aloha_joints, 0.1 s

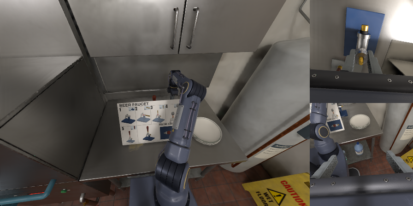R joints -2 -22 -8 106 33 88 95, 281 -171 424, 17 81 -56, 98 -20 0, 110. L joints 52 38 -47 54 27 77 96, 196 752 136, 0 0 -100, 8 -100 0, 26. Torso joints 576. Base. Head 84 42. Camera -20 84 707, 8 74 -67, 99 -10 0
[0.908, 0.666, -0.822, 0.942, 0.464, 1.343, 1.674, 0.23, -0.042, -0.384, -0.143, 1.849, 0.571, 1.543, 1.666, 1.00, 0.576, 0.000, 0.000, 0.000, 1.467, 0.732]

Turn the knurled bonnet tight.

[0.949, 0.644, -0.724, 0.939, 0.391, 1.330, 1.190, 0.00, -0.042, -0.384, -0.143, 1.849, 0.571, 1.543, 1.667, 1.00, 0.576, 0.000, 0.000, 0.000, 1.466, 0.732]
